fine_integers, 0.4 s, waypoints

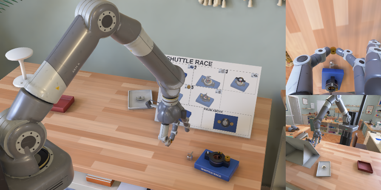R 605 -39 66, -1 0 -100, 98 21 -1, 13, tips 0 -19 175, 30 102 174, 0 17 177, -30 95 176. Base. Camera -292 -786 1013, 60 59 -54, 69 -73 -3
60458,-3873,6577,-19666,-24440,48,1277,0,-1947,17505,3034,10165,17416,0,1660,17711,-3034,9491,17566,0,0,0

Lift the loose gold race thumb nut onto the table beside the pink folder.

60433,-3673,2500,-20184,-24097,12,0,0,-965,17124,3034,10669,17104,0,253,17158,-3034,9459,17580,1,-24,2
